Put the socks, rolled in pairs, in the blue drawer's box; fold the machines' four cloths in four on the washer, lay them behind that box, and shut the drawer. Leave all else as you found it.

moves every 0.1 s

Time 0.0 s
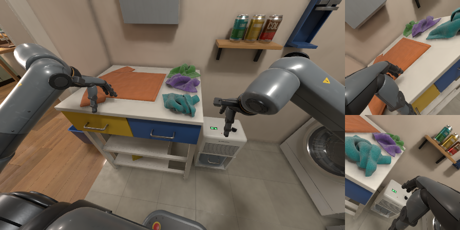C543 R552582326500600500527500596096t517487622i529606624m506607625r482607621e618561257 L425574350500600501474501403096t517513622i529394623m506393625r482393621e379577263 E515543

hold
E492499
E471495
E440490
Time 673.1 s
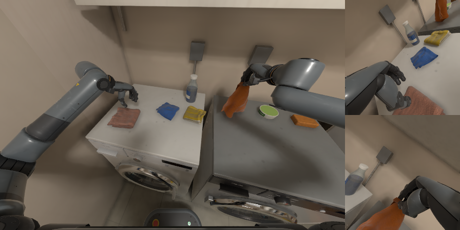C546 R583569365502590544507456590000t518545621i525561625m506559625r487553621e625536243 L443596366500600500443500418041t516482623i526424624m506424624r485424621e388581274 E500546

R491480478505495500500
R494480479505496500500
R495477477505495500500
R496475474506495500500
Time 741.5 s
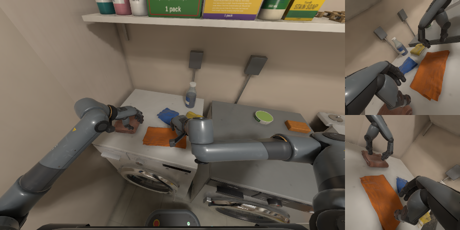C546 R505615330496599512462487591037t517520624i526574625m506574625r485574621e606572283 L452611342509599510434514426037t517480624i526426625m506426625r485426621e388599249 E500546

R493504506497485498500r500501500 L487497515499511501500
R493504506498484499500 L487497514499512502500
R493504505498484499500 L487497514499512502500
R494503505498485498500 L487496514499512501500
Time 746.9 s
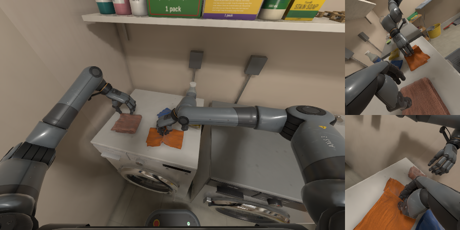C546 R490631341500600500401500513000t518543621i525559624m506559624r487555621e591562299 L434612364500600500400500497046t516485624i526422625m506422625r485422620e396582282 E500546

R500489500t501511495i499490496r500499500
R500493500t501511496
R500497500r500499500
hold
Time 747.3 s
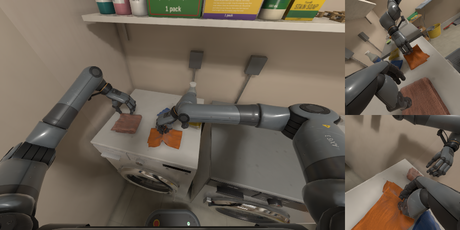C546 R489628341500600500401500513000t517543621i525558624m506558624r487554621e591561299 L434612364500600500400500497046t516485624i526422625m506422625r485422620e396582282 E500546

Ri499490497m500495498r500499500
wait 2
Rt502512495i499489496m500495498r500499500
Rt502513495
R500499500
R499494500
R498488500
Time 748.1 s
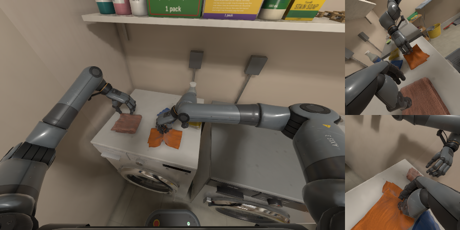C546 R489627341500600500401500513000t517542621i524558624m506558624r487552621e591560299 L434612364500600500400500497046t516485624i526422625m506422625r485422620e396582282 E500546

R498485500m500494498
R498484500
R497484500
R497484500i499489496e499489502
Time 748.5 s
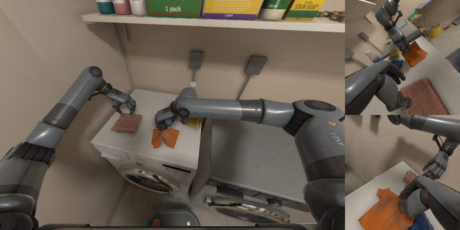C546 R488620341500600500401500513000t517542622i524558624m506557625r487552621e591558300 L434612364500600500400500497046t516485624i526422625m506422625r485422620e396582282 E500546

R497485500
R495485500
R493486501500500502500r500499500
R491488501
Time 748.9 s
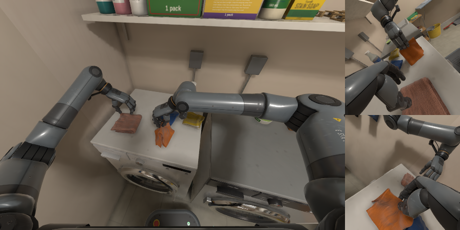C546 R486613341499600500401499513000t517542622i524558625m506557625r487552621e590554300 L434611364500600500400500497046t516485624i526422625m506422625r485422620e396582283 E500546

R490489501500501503500
R488489502500501503500
R488490502501501503500
R488489501501501503500
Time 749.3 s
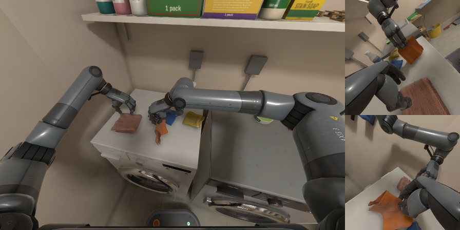C546 R481609342495600501401495515000t517542622i524558625m506557625r487552621e588553302 L434611364500600500400500497046t516485624i526422625m506422625r485422620e396582282 E500546

R488489501500501504500
R489490502500501504500
R493494501
hold
